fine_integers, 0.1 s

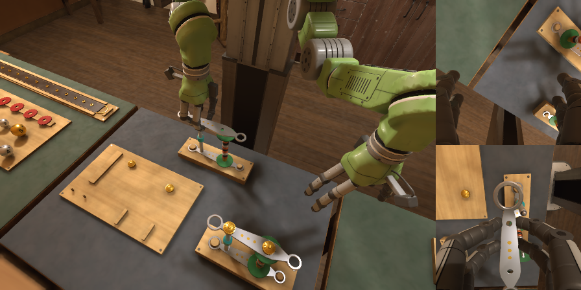R 363 3 1069, 0 0 -100, -100 1 0, 14, tips 18 -14 146, 18 16 146, -18 20 146, -18 -17 146. L 422 395 1080, 0 0 -100, 59 -81 0, 126, tips 18 74 147, 18 -74 147, -18 -74 147, -18 74 147. Base. Camera 768 258 1540, -57 -28 -77, -45 89 1
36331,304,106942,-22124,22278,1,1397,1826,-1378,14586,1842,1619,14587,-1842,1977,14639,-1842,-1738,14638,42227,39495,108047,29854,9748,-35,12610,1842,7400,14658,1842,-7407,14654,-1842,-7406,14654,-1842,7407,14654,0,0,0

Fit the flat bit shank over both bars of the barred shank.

34561,250,105597,-22066,22220,269,0,1826,-176,14061,1842,-241,13809,-1842,-89,13851,-1842,327,13761,42157,39476,108088,29859,9752,-27,12610,1842,7400,14657,1842,-7407,14654,-1842,-7406,14654,-1842,7408,14654,-1,4,0
